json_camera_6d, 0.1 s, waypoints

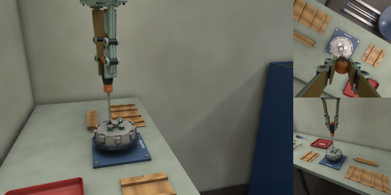R -108 -82 635, 0 95 32, 57 26 -78, 31. Base. Camera 395, 0 -95 -32
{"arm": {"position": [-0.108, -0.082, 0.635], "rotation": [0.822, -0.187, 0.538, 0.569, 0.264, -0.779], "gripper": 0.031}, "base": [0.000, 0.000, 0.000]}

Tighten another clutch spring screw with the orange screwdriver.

{"arm": {"position": [-0.108, -0.080, 0.636], "rotation": [0.970, -0.083, 0.230, 0.244, 0.313, -0.918], "gripper": 0.021}, "base": [0.000, 0.000, 0.000]}
